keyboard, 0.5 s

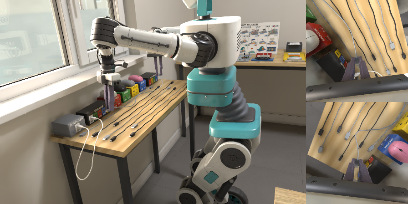R 6 389 1532, 1 99 12, -100 0 4, 15. L -238 413 1057, -9 99 -8, 68 0 -74, 15. Base. Camera 471, -3 36 93, 100 9 0

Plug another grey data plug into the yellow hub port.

R> a33 f1 s65 q20 x15 L> d7 r19 w11 e20 x15
